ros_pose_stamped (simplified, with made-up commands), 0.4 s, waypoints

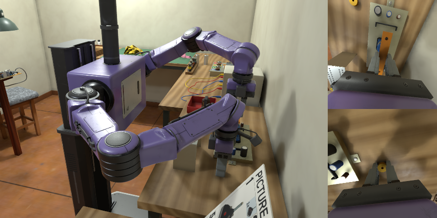R 502 -190 835, 0 0 -100, 0 -100 0, 24. L 536 20 947, 0 0 -100, 100 1 0, 21. Base. Camera 492 -858 1329, -24 88 -41, 96 27 1
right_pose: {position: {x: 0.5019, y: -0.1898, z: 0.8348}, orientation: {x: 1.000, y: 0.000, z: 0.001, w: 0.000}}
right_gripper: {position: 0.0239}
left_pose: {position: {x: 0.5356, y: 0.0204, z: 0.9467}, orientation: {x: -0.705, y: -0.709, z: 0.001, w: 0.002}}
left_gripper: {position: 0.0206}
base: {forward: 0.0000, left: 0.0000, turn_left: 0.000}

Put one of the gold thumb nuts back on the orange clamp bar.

right_pose: {position: {x: 0.5018, y: -0.1899, z: 0.8355}, orientation: {x: 1.000, y: 0.004, z: -0.003, w: 0.000}}
right_gripper: {position: 0.0000}
left_pose: {position: {x: 0.5356, y: 0.0204, z: 0.9387}, orientation: {x: -0.705, y: -0.710, z: -0.002, w: -0.001}}
left_gripper: {position: 0.0106}
base: {forward: 0.0003, left: 0.0000, turn_left: 0.000}
